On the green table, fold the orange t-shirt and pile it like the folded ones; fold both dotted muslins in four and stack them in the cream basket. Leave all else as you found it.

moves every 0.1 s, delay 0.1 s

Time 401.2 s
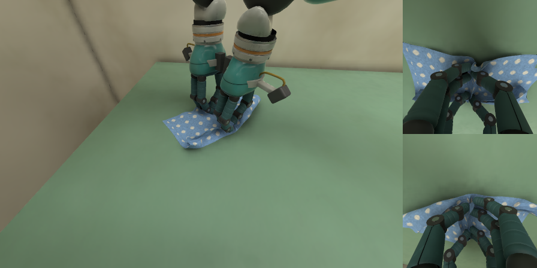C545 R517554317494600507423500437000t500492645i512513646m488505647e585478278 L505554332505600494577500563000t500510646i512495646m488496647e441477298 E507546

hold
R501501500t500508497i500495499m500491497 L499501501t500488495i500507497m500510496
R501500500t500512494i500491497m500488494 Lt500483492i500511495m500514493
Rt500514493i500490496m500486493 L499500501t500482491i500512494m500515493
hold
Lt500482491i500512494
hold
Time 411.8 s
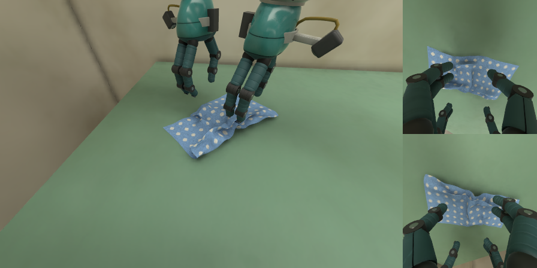C545 R524538315495600504440500420084t500448646i512549646m488549647e592468277 L499538334505600496560500580063t500542646i512462647m488462646e433467299 E507546

R510500503499487499500i500501500 L491500496501487501500t500488498i500506499m500507499
R509500504499487500500i500502500 L491500495500486501500t500499500i500496500m500496500
R509500505500486500500m500501500 L492500494500486501500t500501500
R509500506500486499500 L492501493500486501500m500495501
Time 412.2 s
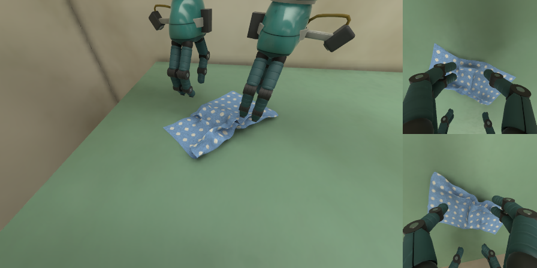C545 R529538317496600501459499409081t500450646i512549647m488548647e594467276 L495538332504600498541500591051t500535645i512466646m488467646e428466298 E507546

R509501507500486499500 L493501493500486500500
R508501507500485499500 L493501492500486500500
R508502508500485499500 L493501491500485501500
R507502509500485499500 L494502489500485501500e493495499
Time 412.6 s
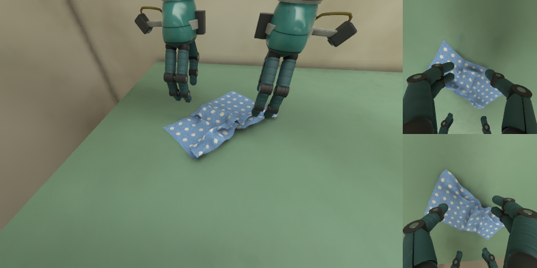C545 R532538319497600501477500403081t500450646i512549646m488548647e594467276 L492538329504600499523500597057t500537645i512464646m488463647e424466298 E507546

R506503510500485499500 L495502489500484501500
R506502511500484499500 L495502488500484501500
R505503511500484499500 L496504487499484501500
R504503512500483499500 L497504487499484501500
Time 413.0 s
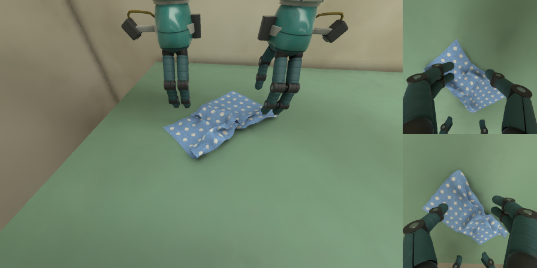C545 R535539324498600500500500400081t500450646i512549646m488548647e593467276 L490539324502600500499500600057t500537645i512464646m488463647e421465297 E507546

R503504513500483499500 L498504487500483501500
R502504514500483500500 L499504486500483501500
R501504514500483500500 L501504485500483500500
R499504514501482499500 L502504485500482500500
